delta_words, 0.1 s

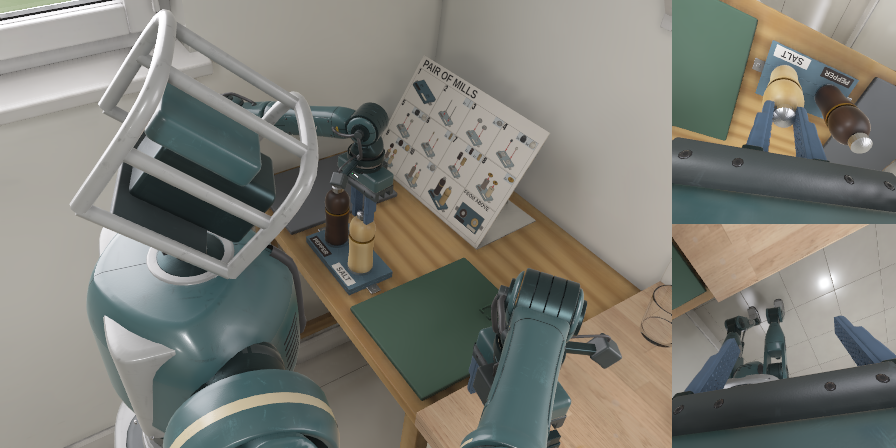R 204 652 394, 0 100 0, 32 0 -95, 110. L 67 806 956, 0 100 0, -64 0 77, 24. Base. Camera 977, 1 66 75, 100 -2 0

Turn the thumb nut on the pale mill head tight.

R right 0 L tipaway 0 open 21 B500500500
